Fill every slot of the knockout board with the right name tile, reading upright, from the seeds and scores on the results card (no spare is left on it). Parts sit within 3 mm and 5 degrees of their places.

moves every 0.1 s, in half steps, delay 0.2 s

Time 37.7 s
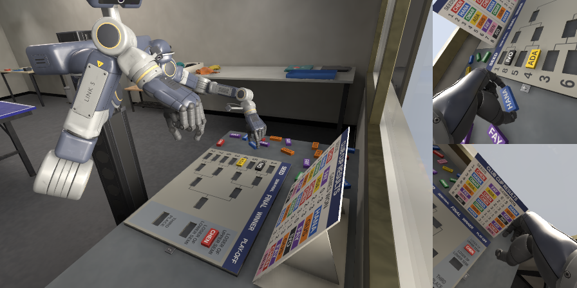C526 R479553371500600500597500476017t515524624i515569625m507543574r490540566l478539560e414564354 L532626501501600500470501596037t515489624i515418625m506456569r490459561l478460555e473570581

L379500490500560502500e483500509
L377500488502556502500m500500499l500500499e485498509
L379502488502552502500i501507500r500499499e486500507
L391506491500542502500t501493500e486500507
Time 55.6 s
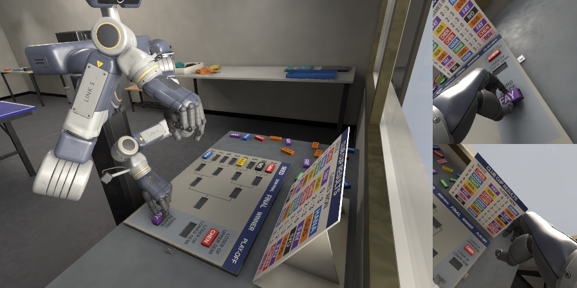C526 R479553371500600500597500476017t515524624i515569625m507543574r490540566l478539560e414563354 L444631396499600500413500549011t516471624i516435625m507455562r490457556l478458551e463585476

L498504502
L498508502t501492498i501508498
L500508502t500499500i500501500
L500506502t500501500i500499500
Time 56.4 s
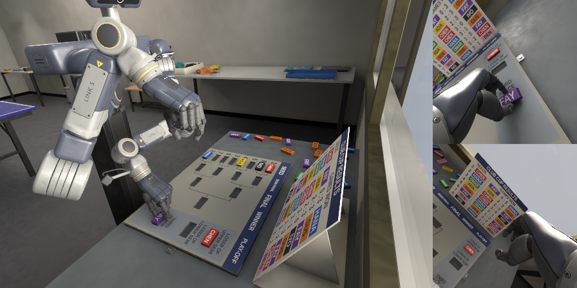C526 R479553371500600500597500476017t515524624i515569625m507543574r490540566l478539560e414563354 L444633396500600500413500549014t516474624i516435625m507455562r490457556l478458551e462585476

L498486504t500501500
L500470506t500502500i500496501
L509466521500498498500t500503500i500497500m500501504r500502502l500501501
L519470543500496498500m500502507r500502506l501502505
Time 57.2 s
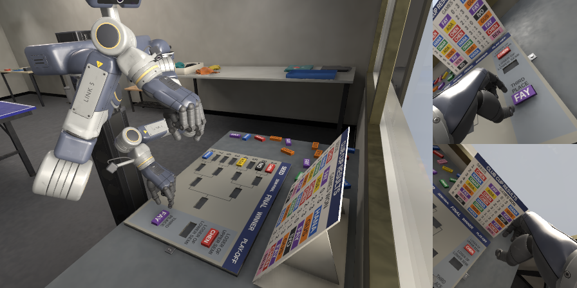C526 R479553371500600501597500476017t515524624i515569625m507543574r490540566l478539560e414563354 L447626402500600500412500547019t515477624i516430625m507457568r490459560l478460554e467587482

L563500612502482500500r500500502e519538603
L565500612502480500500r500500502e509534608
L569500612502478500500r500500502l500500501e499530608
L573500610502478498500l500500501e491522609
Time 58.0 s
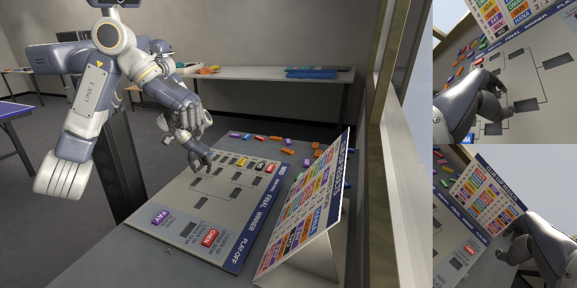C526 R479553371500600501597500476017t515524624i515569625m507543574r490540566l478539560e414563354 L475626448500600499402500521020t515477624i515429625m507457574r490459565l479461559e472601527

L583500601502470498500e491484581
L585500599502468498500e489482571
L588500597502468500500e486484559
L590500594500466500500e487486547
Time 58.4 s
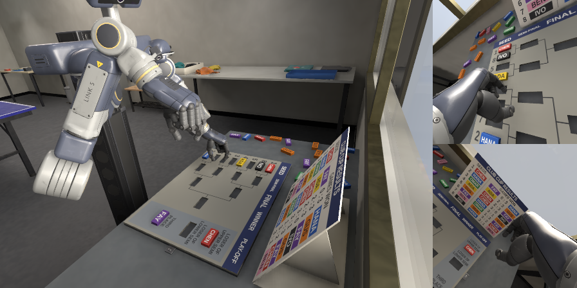C526 R479553371500600501597500476017t515524624i515569625m507543574r490540566l478539560e414564354 L495626473500600499400500497020t515477624i515429625m507457574r490460566l479461559e469599548

L590500592500464500500e492488535
L592498590500464500500e499488522
L596498586500462498500e509488511
L598500584502460498500e522486505
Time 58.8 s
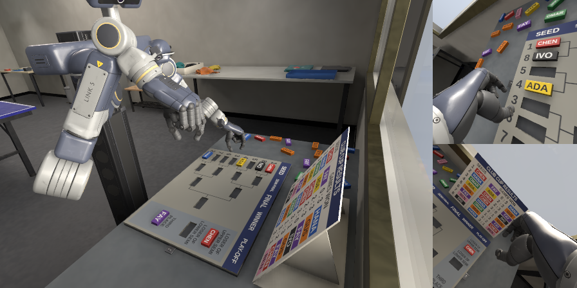C526 R479553371500600500597500476017t515524624i515569625m507543574r490540566l478539560e414564354 L516626494499600500404499471020t515477624i515429625m507457574r490460566l479461559e466596559

L597500582502460500500e534480498
L599498580500458498500e542476493
L601498578500456498500e551470489
L599502574500456498500e559466482
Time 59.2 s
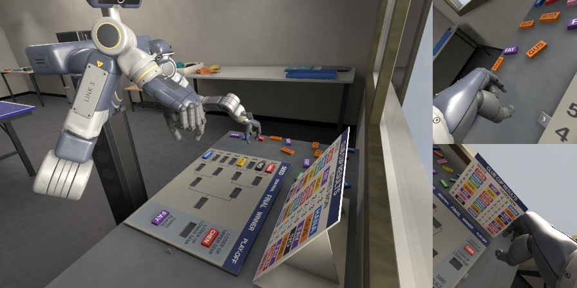C526 R479553371500600500597500476017t515524624i515569625m507543574r490540566l478539560e414563354 L538626512499600500417499444020t515477624i515429625m507457574r490460566l479461559e471592560

L588506564500462498500
L575512551502468498500
L554514537502476498500
L536512524500484498500
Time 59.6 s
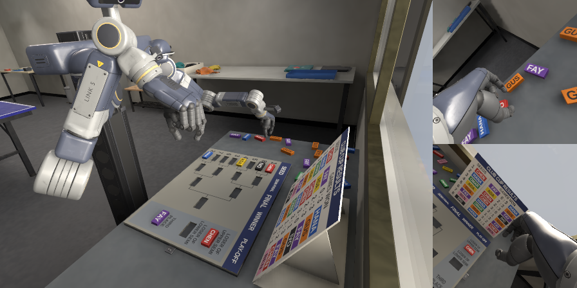C526 R479553371500600500597500476017t515524624i515569625m507543574r490540566l478539560e414564354 L560627528500600499439499421020t515477624i515429625m507457574r490460566l479461559e482585557

L517508513500492498500
hold
hold
hold
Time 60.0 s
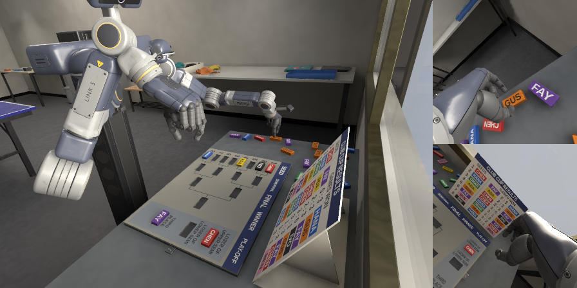C526 R479553371500600500597500476017t515524624i515569625m507543574r490540566l478539560e414564354 L569629534500600499450499413020t515477624i515429625m507457574r490460566l479461559e488582553

hold
hold
hold
L498500498
hold
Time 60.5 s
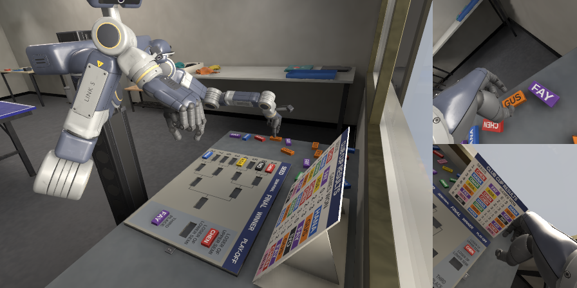C526 R479553371500600500597500476017t515524624i515569625m507543574r490540566l478539560e414564354 L569630534500600500451500413020t515477624i515429625m507457574r490460566l479461559e488582553

hold
L498498502
hold
L498506500
L498520498
L498528498500500502500t499499500i500501500
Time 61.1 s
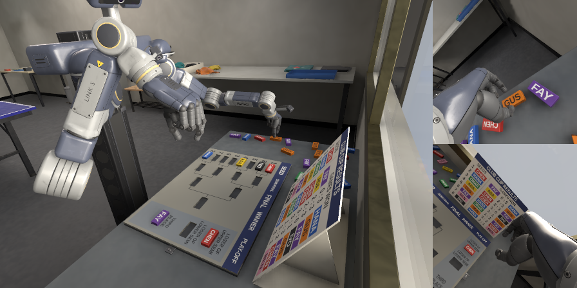C526 R479553371500600500597500476017t515524624i515569625m507543574r490540566l478539560e414564354 L569630534501600500450500413020t515477624i515429625m507457574r490460566l479461559e488582553

L498522500t500494499i501506499m500500499r500500499l500499499
L498512502t500496500i500504500m500500501r500500501l500500501
Lt500497500r500500501l500500501
L498500500t500498501i500502501
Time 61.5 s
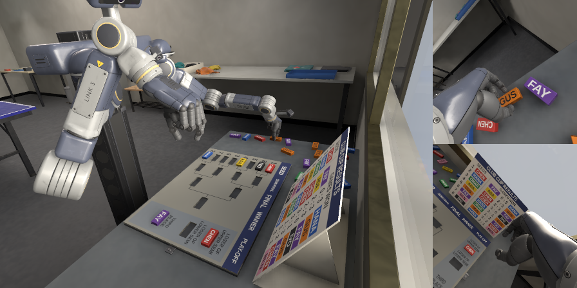C526 R479553371500600500597500476017t515524624i515569625m507543574r490540566l478539560e414564354 L569635533499600500451500413015t515474624i516432625m507457573r490460565l479461559e488583551

Lt500501500i500499500
Lt500495499i500506499m500500499r500500499l501500499
Lt500489497i501512497m500500497r500500497l501500497
Lt501486496i502514496
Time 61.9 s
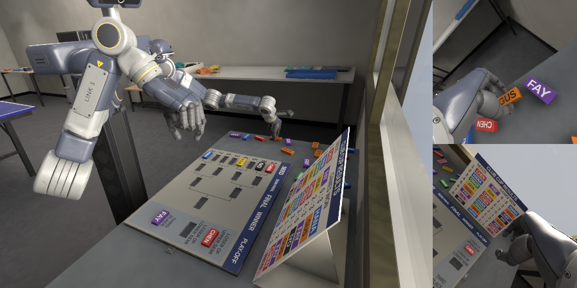C526 R479553371500600500597500476017t515524624i515569625m507543574r490540566l478539560e414564354 L569635533500600500450500413013t515473624i515433625m507457574r490460566l478461560e487583551

Lm500500497r500500497l501500497
L498488502m500500497r500500497
L498470502t501487497m500500497r500500497l501500497
L492462493500504498500m500500497r500500497e505490510
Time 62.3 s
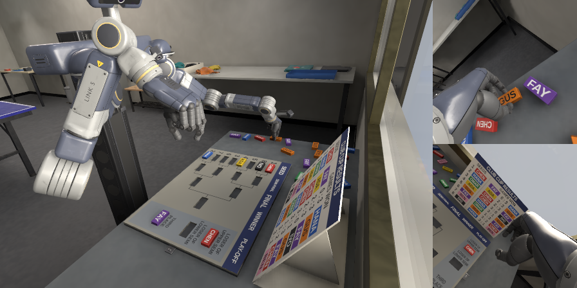C526 R479553371500600500597500476017t515524624i515569625m507543574r490540566l478539560e414564354 L569635533499600500450500413010t515471624i515435625m507457571r490460563l479461556e487584551

L480466475500514500500m500500497r500499497l500500498e497496512
L465474454500526500500e487508511
L452484433500536500500m500500497r500499498l500499498e479518509
L441492418500544500500e474522508
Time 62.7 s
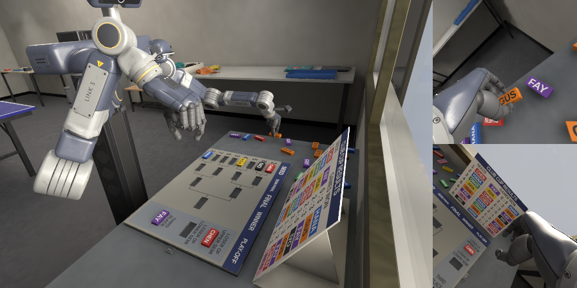C526 R479553371500600500597500476017t515524624i515569625m507543574r490540566l478539560e414563354 L567629531500600500446500416010t515471624i516435625m507457567r490460559l479461554e487582553

L432496406500550500500e474522506
L427498400500554500500m500499498r500499499l500499499e478520501
L427500398500556502500e484516497
L427500398500556502500e490510495
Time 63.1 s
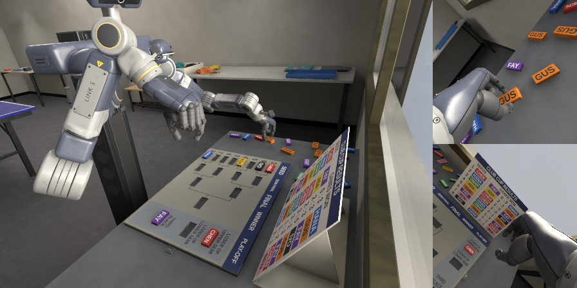C526 R479553371500600500597500476017t515524624i515569625m507543574r490540566l478539560e414564354 L554626513500600500422500437010t515471624i516435625m507457564r490459558l479460552e481587555

L429500398498554500500r499499499l500499499e495506492
L427500400498554500500e503504488
L427498400500556500500e509502483
L429498400500556500500e515498477
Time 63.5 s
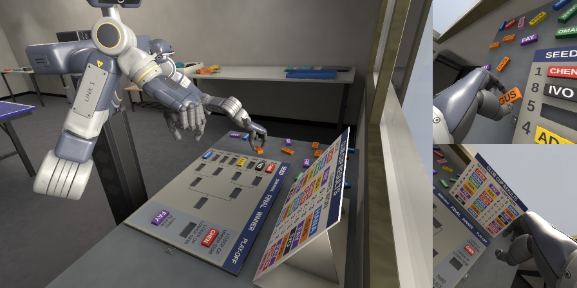C526 R479553371500600500597500476017t515524624i515569625m507543574r490540566l478539560e414563354 L536626487500600500402500480011t515471624i516435625m507455563r490458556l478459551e479590554

L427500400498554502500e520496471
L432502406498550502500e522496469
L443504420498544500500e520494469
L454510437498536500500e514496475
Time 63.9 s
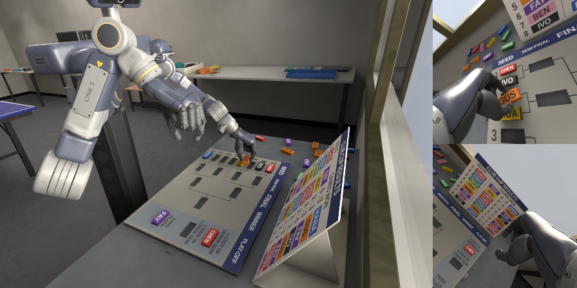C526 R479553371500600500597500476017t515524624i515569625m507543574r490540566l478539560e414564354 L520627465500600500403500522011t515471624i516435625m507455563r490458556l478458551e482590549

L465514454498526500500
L476514471500518500500
L485514485500510500500
L493510492498504500500
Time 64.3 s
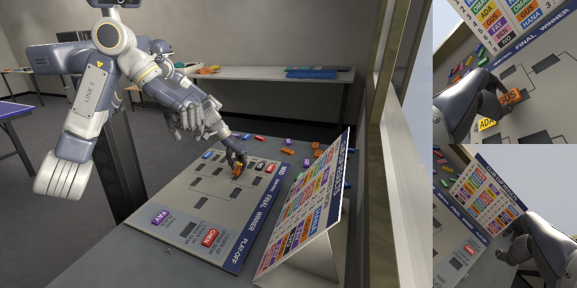C526 R479553371500600500597500476017t515524624i515569625m507543574r490540566l478539560e414564354 L511629452500600500411500546011t515471624i516435625m507455563r490458556l478458551e485589543

hold
hold
hold
hold
hold
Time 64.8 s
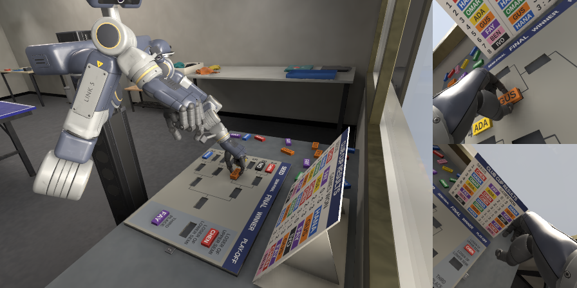C526 R479553371500600500597500476017t515524624i515569625m507543574r490540566l478539560e414564354 L510631450500600500413500549011t515471624i516435625m507455563r490458556l478458551e485589542

hold
L500498504t502487497r500499500
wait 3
L498500500
L498502500
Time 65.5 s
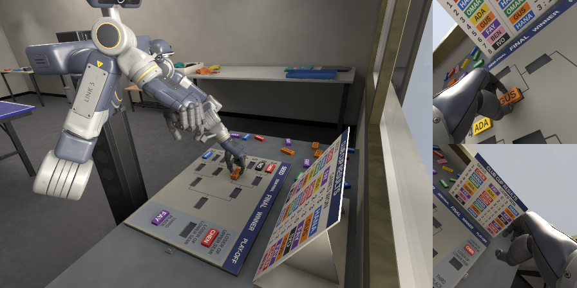C526 R479553371500600500597500476017t515524624i515569625m507543574r490540566l478539560e414564354 L510631450500600500413500549011t516471624i516435625m507455563r490457556l478458550e485589542

L498504502
L498506502t501491498i501509498
L498506502t500497499i500503499
L498504502t500501500i500499500
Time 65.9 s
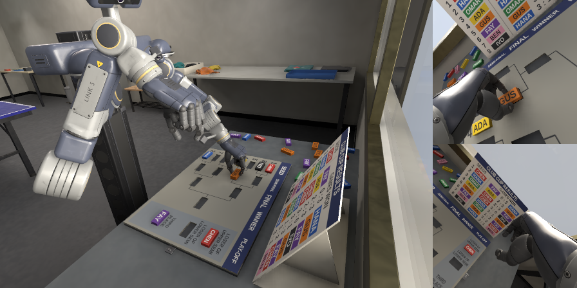C526 R479553371500600500597500476017t515524624i515569625m507543574r490540566l478539560e414564354 L510632450500600500413500549011t516471624i515435625m507455563r490457556l478458550e485590542

Lt500502500i500498500
Lt500503500i500497500
hold
Lt500503500i500499500m500501502r500501502l500501501
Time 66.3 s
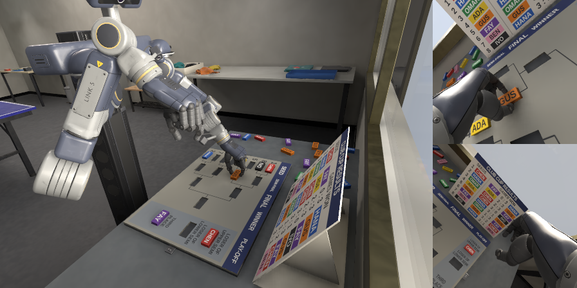C526 R479553371500600500597500476017t515524624i515569625m507543574r490540566l478539560e414564354 L510633450500600500413500549014t516473624i515433625m507455563r490457556l478458550e484590542

L498496502m500501506r500503503l500501503
L498484502r500502506l501502506
L498470504500498500500t500502500i500498500m499500506r500500504
L495470522500490500500m499500506r500500503l500500502e503494508
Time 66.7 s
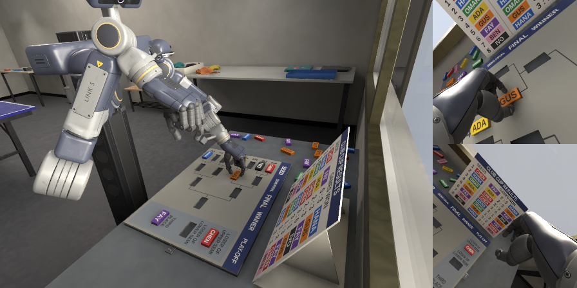C526 R479553371500600500597500476017t515524624i515569625m507543574r490540566l478539560e414564354 L510632450500600500413500549017t515476624i515431625m507457567r490459559l478460553e484590542

L491478547500480500500m500500502r500500502l500500502e489502523
L489488575500466500500m500500502r500500502l501501503e468514538
L486496599500456500500m500500502r500500502e451522547
L485498615500448500500r500500502l500500502e439522556
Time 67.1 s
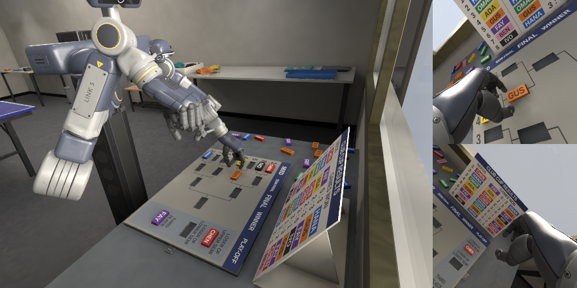C526 R479553371500600501597500476017t515524624i515569625m507543574r490540566l478539560e414564354 L509626457500600500408500538020t515478624i515429625m506457572r490459563l478461557e484590545

L488500625502444500500e436514558
L492500631502442500500r500500501e436506560
L497500632502440502500e438500558
L502500632502440502500e439494554
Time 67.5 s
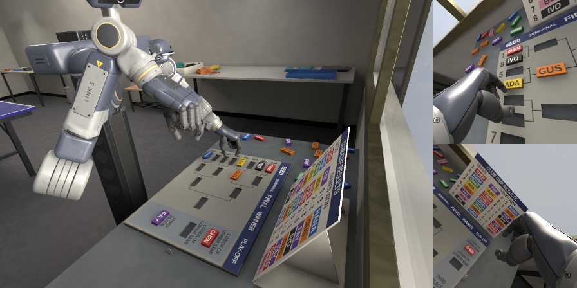C526 R479553371500600501597500476017t515524624i515569625m507543574r490540566l478539560e414563354 L506626483500600500400500499020t515478624i515429625m506457574r490459565l478461560e471594557

L506500632502440500500e441490550
L510502632500440500500e441490542
L514502631500440502500e444492532
L518500629502440502500e451496519
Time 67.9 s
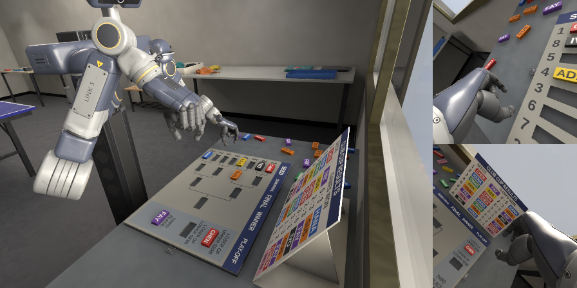C526 R479553371500600500597500476017t515524624i515569625m507543574r490540566l478539560e414564354 L508626511500600500411500455020t515478624i515429625m506457574r490459566l478461560e457592570

L522500625502442500500e461500511
L523506611502448500500e472502504
L520510593502458500500e484502501
L514514567502470500500e492502499
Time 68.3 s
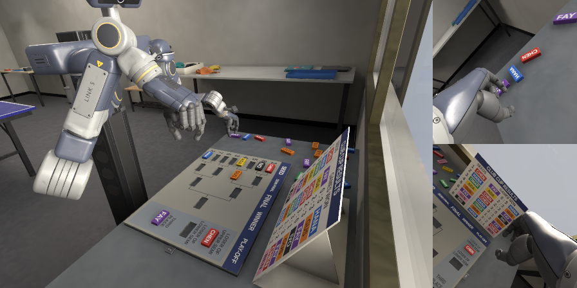C526 R479553371500600500597500476017t515524624i515569625m507543574r490540566l478539560e414564354 L512626539500600499439500421020t515478624i515429625m506457574r490459566l478461560e446591575

L511514543502480500500e498504498
L505508522500490500500
hold
hold
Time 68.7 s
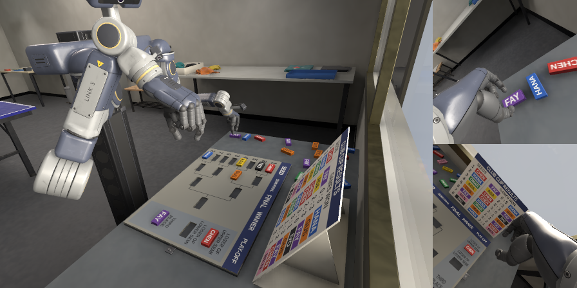C526 R479553371500600500597500476017t515524624i515569625m507543574r490540566l478539560e414564354 L516629552500600500456500410020t515478624i515429625m506457574r490459566l478461560e443592575

L498498500
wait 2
L498514498
L498528496500500498500t500498500i500502500
L500528498t500496500i500503500m500499500l501500499
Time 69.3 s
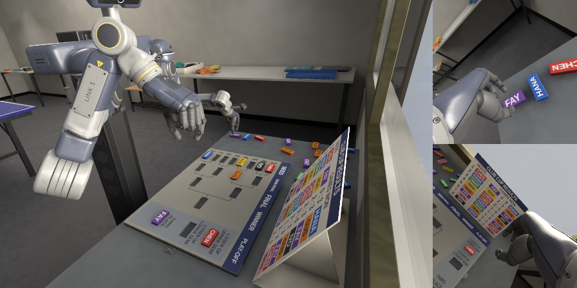C526 R479553371500600500597500476017t515524624i515569625m507543574r490540566l478539560e414564354 L516629552499600500457500410020t515478624i515429625m506457574r490459566l478461560e443592575

L498518500t500497500i500502500l501500500
L498508500t500496500i500504500
Lt500496500i500504500
Li500504500
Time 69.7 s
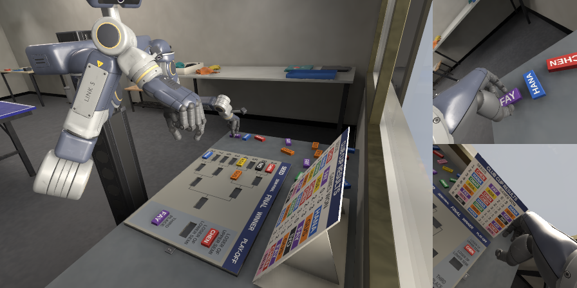C526 R479553371500600500597500476017t515524624i515569625m507543574r490540566l478539560e414564354 L516634552500600500457500410016t515475624i515431625m506457574r490459566l479461559e441593574

Lt500497499
Lt500492498i501508498m500500498r500500498l500500498
Lt501487496i502513496m500500497r500500497l500500497
Lm500500497r500500497
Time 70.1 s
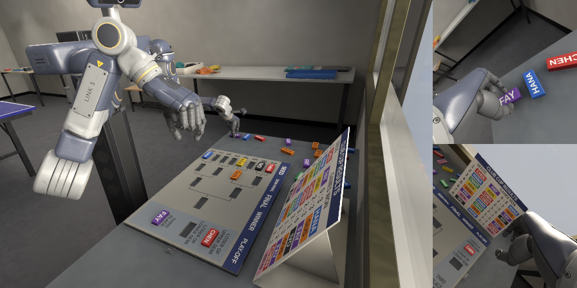C526 R479553371500600500597500476017t515524624i515569625m507543574r490540566l478539560e414564354 L516635552500600500457500410012t515472624i515433626m506456574r490459566l479461560e441593574

L498496502t501487496i502513496m500500497r500500497l501500497
L498480502t501487497m500500497r500500497
L498464498m500500497r500500497l501499498
L493464480500510500500m500500497r500500497l500500498
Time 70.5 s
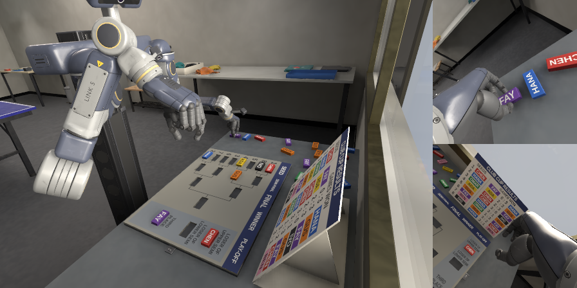C526 R479553371500600500597500476017t515524624i515569625m507543574r490540566l478539560e414564354 L516635552500600500457500410010t515471624i516435625m506456571r490460563l479461557e441593574

L487472461500520500500e513490509
L482480437500532500500m500500497r500499497l500500498
L477488417500542500500
L472494404500552500500
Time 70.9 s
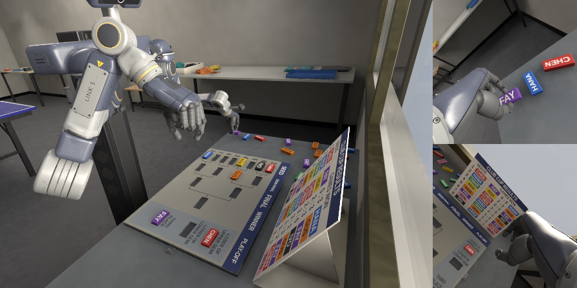C526 R479553371500600500597500476017t515524624i515569625m507543574r490540566l478539560e414564354 L515628547500600500450500413010t515471624i516435625m506456567r490460559l479461554e443592575

L469498394500556500500m500499498r500499499l500499499e530492502
L469500390500558500500e542494497
L469500390500558500500e545500487
L469500390498558500500r499499499l500499499e547504479
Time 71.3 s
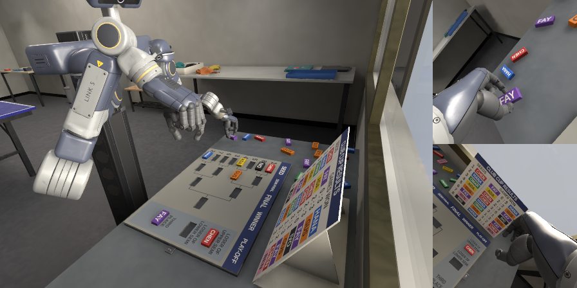C526 R479553371500600500597500476017t515524624i515569625m507543574r490540566l478539560e414563354 L509626527500600500422500438010t515471624i516435625m506456564r490459557l479460552e448591576

L469500390498556500500e548506471
L469498390498556500500
L469500390498558500500
L469500392498558500500
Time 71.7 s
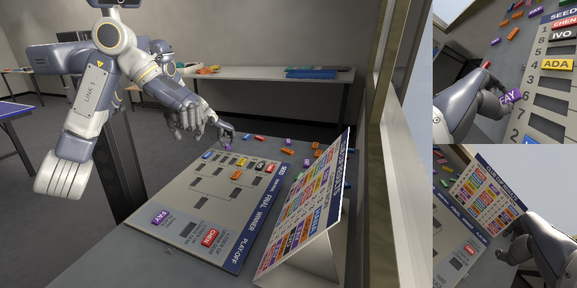C526 R479553371500600500597500476017t515524624i515569625m507543574r490540566l478539560e414563354 L502626502500600500403501477011t515471624i516435625m506455563r490458556l478459551e458591571

L469500394500556500500
L474502405500550500500
L477506421498542500500e531502460
L482510441498532500500
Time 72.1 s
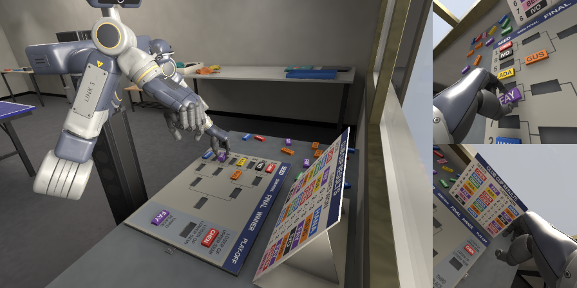C526 R479553371500600500597500476017t515524624i515569625m507543574r490540566l478539560e414564354 L496626480500600500401500516011t515471624i516435625m506455563r490457556l478459551e468594560

L489514459498522500500
L494516476498514500500
L495514488498508500500
hold
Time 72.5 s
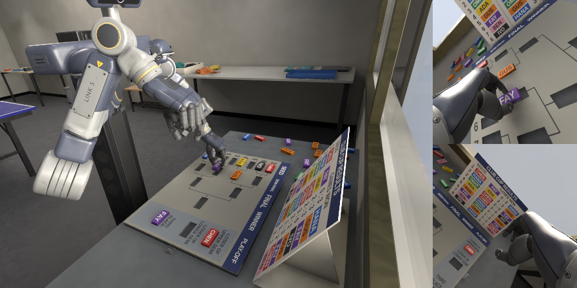C526 R479553371500600500597500476017t515524624i515569625m507543574r490540566l478539560e414563354 L491629463500600501411500546011t515471624i516435625m506455563r490457556l478459551e473595552

L498502500
Lt502487496r500499500
hold
hold
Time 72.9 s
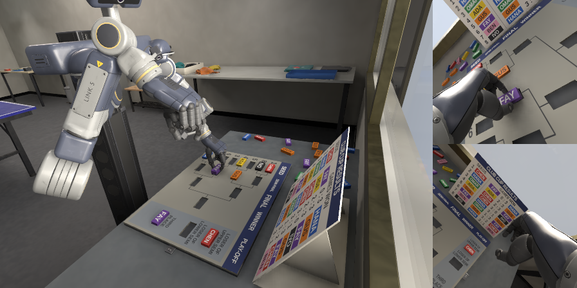C526 R479553371500600500597500476017t515524624i515569625m507543574r490540566l478539560e414563354 L491631461500600500413500549011t515471624i516435625m506455563r490457556l478459551e473595552

L498502502500498500500
L498506502500496500500t501490498i500510498
L498508502t500497499i500503499
L500506502t500501500i501499500
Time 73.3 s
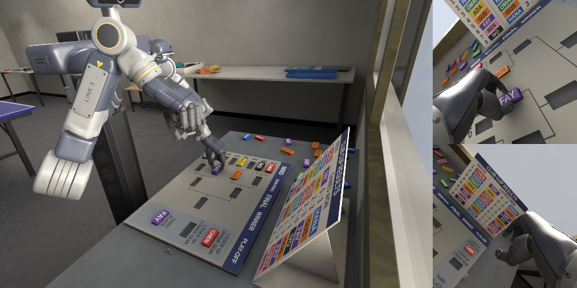C526 R479553371500600500597500476017t515524624i515569625m507543574r490540566l478539560e414564354 L491631461500600500412500548011t516470624i516435625m506455563r490457556l478459551e473595552

Lt500502500i501498500
Lt500502500i500498500
L498500502i500498500
hold
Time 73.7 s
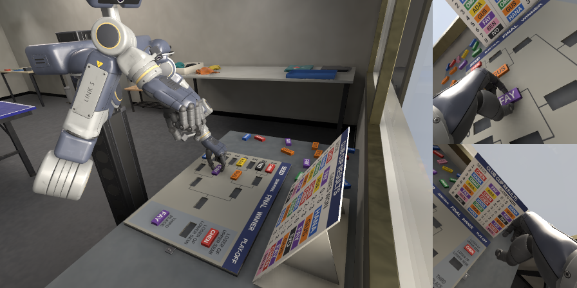C526 R479553371500600500597500476017t515524624i515569625m507543574r490540566l478539560e414564354 L491633461500600500412500547013t516472624i516433625m506455563r490457556l478459551e473595552

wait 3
L498502500i500499500
hold
Li500498500
hold
hold
L498486502t501501500
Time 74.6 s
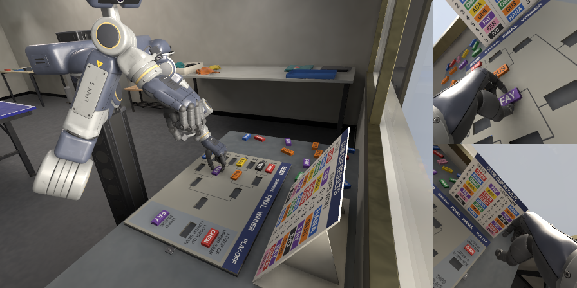C526 R479553371500600500597500476017t515524624i515569625m507543574r490540566l478539560e414564354 L491633461500600500412500547015t515474624i516432625m506455563r490457556l478459551e473595551

L500470504500498500500t501507500i500494501m500500502r500501501l500501501
L507470520500490498500t500515500i500486500m500501506r500500503
L517478539500482498500t499519500i499483500m500502507r500501504l501502505
L528488562500470500500m500501507r500503505l501501504e486494533
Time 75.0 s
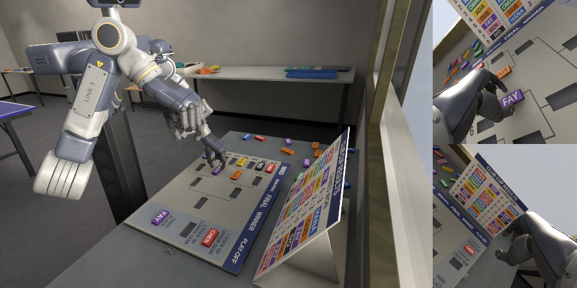C526 R479553371500600500597500476017t515524624i515569625m507543574r490540566l478539560e414564354 L491629461500600500411500546022t516478624i516427625m506455564r490457557l478459551e473596551

L535494580500460500500m500500505r500502506e479492543
L542498595500454500500l500499503e469492548
L547500603500448500500m500500502r500499503l500500503e463492548
L549500607500446500500r500500502
